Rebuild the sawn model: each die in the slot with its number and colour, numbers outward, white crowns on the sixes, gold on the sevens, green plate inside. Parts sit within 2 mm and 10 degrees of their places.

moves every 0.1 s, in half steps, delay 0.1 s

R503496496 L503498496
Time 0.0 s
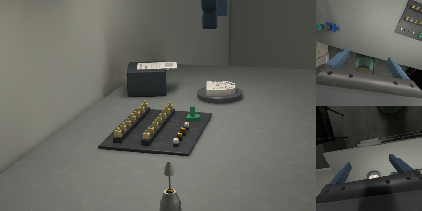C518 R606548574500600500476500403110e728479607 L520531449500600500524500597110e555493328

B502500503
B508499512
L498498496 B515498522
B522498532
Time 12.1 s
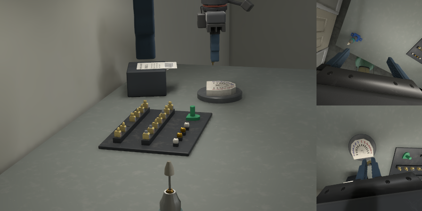C518 R534580591500600500497500400013e655501618 L494531405500600500499500600110e559493297

hold
hold
hold
hold
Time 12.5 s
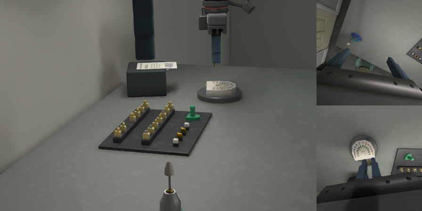C518 R534581591500600500497500400013e656501618 L494531405500600500499500600110e559493297

hold
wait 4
R506502499
R506512499500502500500
R506524499
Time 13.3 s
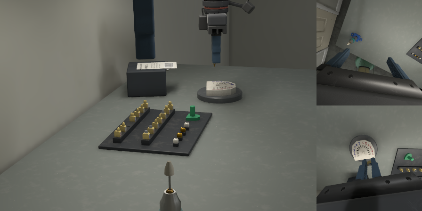C518 R534581591500600500497500400013e656501618 L494531405500600500499500600110e559493297

R506534499500502500500
R506534499500502500500
R508528498500502500500
R508518498
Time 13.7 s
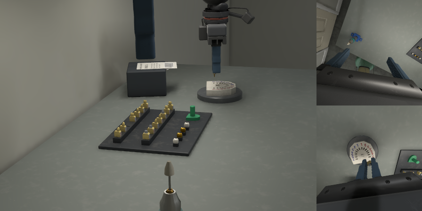C518 R534589591501600500495500400013e655504619 L494531405500600500499500600110e559493297

R506508499
R506502499
hold
hold
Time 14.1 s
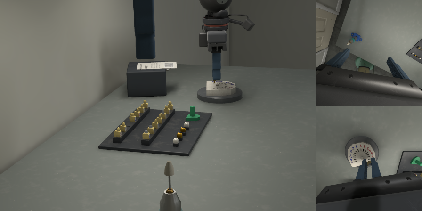C518 R534592591501600500495500400013e655506619 L494531405500600500499500600110e559493297

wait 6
R506496501
R504500501502502502500
R504506501
R504506499
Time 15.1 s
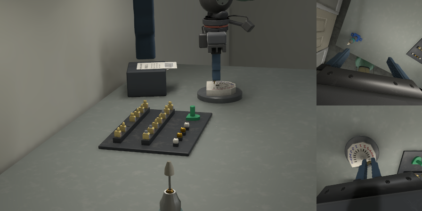C518 R534593591500600501494501400013e654506619 L494531405500600500499500600110e559493297

R506506499
R506506501
R506506501500500502500
R506504499
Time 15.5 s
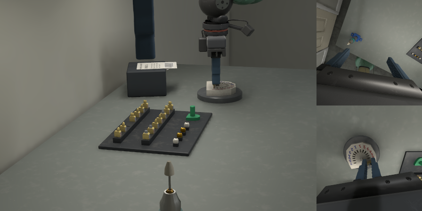C518 R534596591500600501494501400013e654507619 L494531405500600500499500600110e559493297

R506504499
R506506501
R506504501
hold
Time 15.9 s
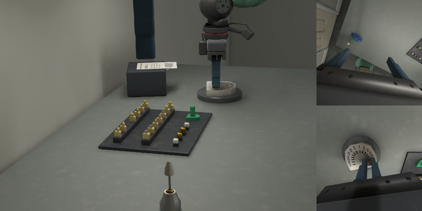C518 R534598591499600501494501400013e654508619 L494531405500600500499500600110e559493297

hold
R506498499500500500510
R506498499500500500505
hold
R506496501
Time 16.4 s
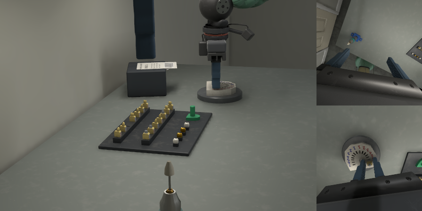C518 R534598591500600501494501400018e653508619 L494531405500600500499500600110e559493297

R506490501
R506478501
R502468491500498500500
R493458477500494500500
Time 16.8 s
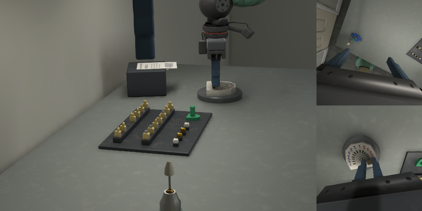C518 R534596591500600500494500400018e654508619 L494531405500600500499500600110e559493297

R482460461500486500504
R473472446500474500500
R466488436500464500507
R463494432500462500500
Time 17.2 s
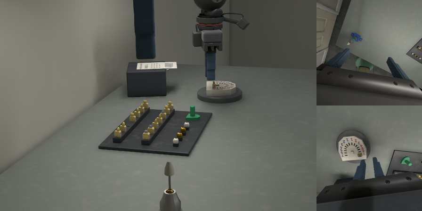C518 R529590584500600501505501400022e647500617 L494531405500600500499500600110e559493297

R463496432500462500503
R463496432500462500500
R463494432498462500500
R464494434498462502500
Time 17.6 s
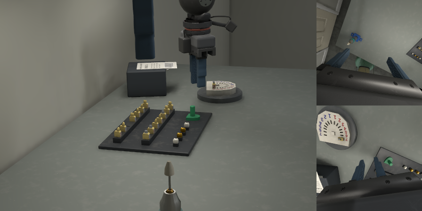C518 R520590567500600501537501407028e632488610 L494531405500600500499500600110e559492297

R464496434498462502500
R464496434500462500500
R463494432500462500500
R463494432500464500500
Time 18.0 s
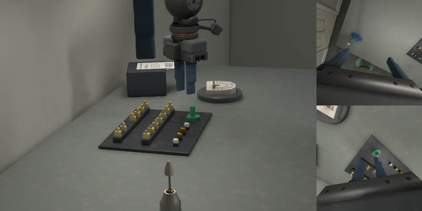C518 R511590553500600501562500422028e618482603 L494531405500600500499500600110e559492297

R464496434500462500500
R461496432498462500500
R462496434498462502500
R464498434500462502500
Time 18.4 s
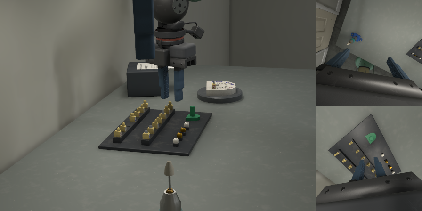C518 R503590540500600500580500440028e604478594 L494531405500600500499500600110e559492297

R467500438500466500500
R470502443500470500500
R473506450500474500500
R477512460500480500500
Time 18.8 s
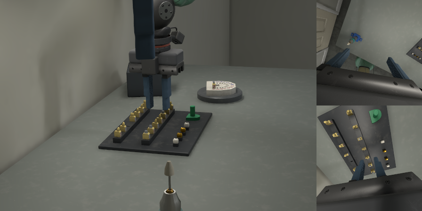C518 R495591526500600501594500465028e593477586 L494531405500600500499500600110e559492297

R486514470498488502500
R495514485
R499508494
R502502498500500500500
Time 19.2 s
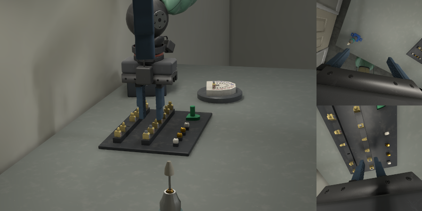C518 R491595521500600500596500472028e587479582 L494531405500600500499500600110e559492297

hold
hold
R502506500
R502518500502500500494
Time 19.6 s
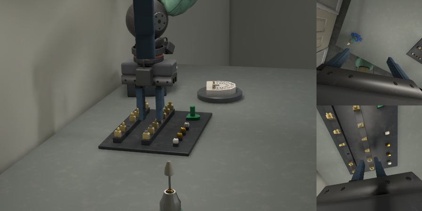C518 R491595521500600500596500472028e586479582 L494531405500600500499500600110e559492297

R502522500
R502518500
R502512500
R504506499
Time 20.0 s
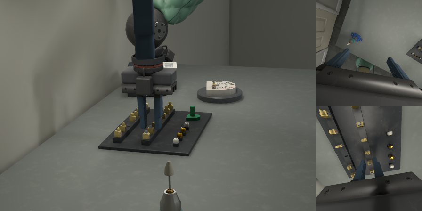C518 R491600521500600501596500472022e584480581 L494531405500600500499500600110e559492297

hold
hold
R502498498500500500478
hold
hold
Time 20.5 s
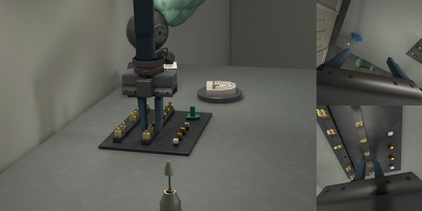C518 R491601521500600501596500472022e584481581 L494531405500600500499500600110e559492297

hold
hold
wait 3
R502492500
R502488500
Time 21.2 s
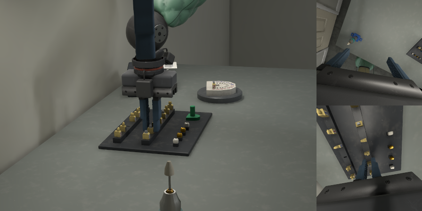C518 R491601521500600500596500472013e584481581 L494531405500600500499500600110e559492297

R502486498
R504482497
R504474499
R504464501500502500500
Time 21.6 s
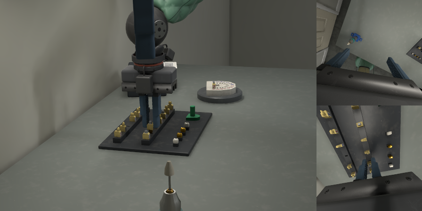C518 R491599521500600500596500472013e585480581 L494531405500600500499500600110e559492297

R508446507500508500500
R514436518500516500500
R529442539500526500500
R540460557500534500500
